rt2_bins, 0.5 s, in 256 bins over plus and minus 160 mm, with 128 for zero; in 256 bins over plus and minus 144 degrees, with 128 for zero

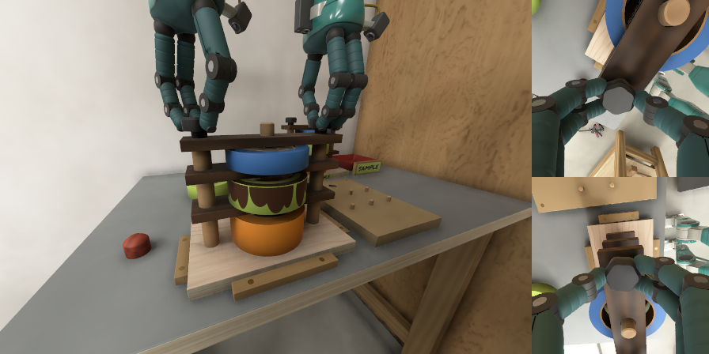R 403 -226 1010, 0 0 -100, -99 13 0, 23, tips 0 -20 145, 12 20 146, -12 20 146. L 413 -58 1011, 0 1 -100, -92 -40 0, 23, tips 0 20 145, 12 -20 146, -12 -20 146. Base. Head -25 18. Camera 188 -39 1010, 86 -39 -32, -42 -91 0

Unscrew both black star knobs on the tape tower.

0 128 129 128 128 128 184 238 128 128 128 128 128 128 128 128 128 129 127 129 128 128 184 238 128 128 128 128 128 128 128 128 128 128 128 128 128 128
